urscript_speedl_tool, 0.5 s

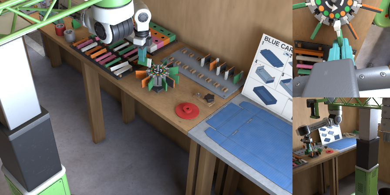R -30 1040 1485, 0 100 -6, -40 -6 -92, 7. Base. Camera 1161, -1 65 76, 100 1 0

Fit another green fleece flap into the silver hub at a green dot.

speedl(in_tool([0.006, -0.006, 0.018, -0.01, -0.01, 0.01]), a=5)
rq_move(255)
set_base([0.000, 0.000, 0.000])
